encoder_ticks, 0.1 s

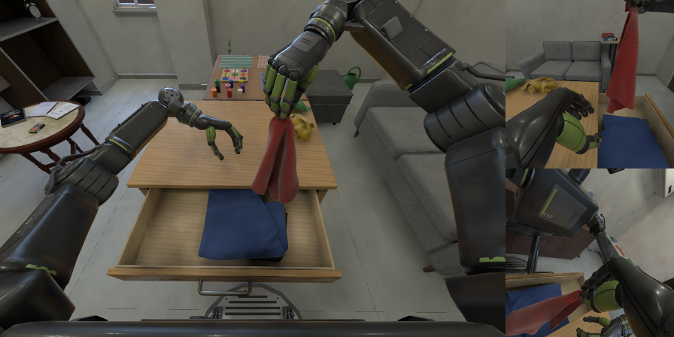R joints 95 25 -69 68 140 -104 -77, 438 -62 1117, -13 24 -96, -72 65 25, 0, tips 19 36 125, 22 51 126, 5 48 126, -13 47 122, -27 49 109. L joints 67 26 -58 57 117 -84 -33, 516 75 916, -52 -33 -79, -37 92 -13, 40, tips 15 -20 125, 21 -74 126, 4 -75 125, -12 -75 122, -28 -77 109. Torso joints 372. Base. Head 0 50. Camera 101 0 1336, 64 0 -77, 0 -100 0
3133,2332,1267,2824,3637,870,1171,0,19,36,125,22,51,126,5,48,126,-13,47,122,-27,49,109,2812,2341,1392,2702,3375,1087,1672,40,15,-20,125,21,-74,126,4,-75,125,-12,-75,122,-28,-77,109,372,0,0,2048,2048,2617

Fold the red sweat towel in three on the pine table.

3133,2332,1267,2825,3637,870,1171,0,20,75,105,18,28,115,5,38,120,-13,47,122,-27,49,109,2840,2302,1377,2674,3350,1063,1632,40,15,-19,125,21,-74,126,4,-75,125,-12,-75,122,-28,-77,109,372,0,0,2048,2048,2617
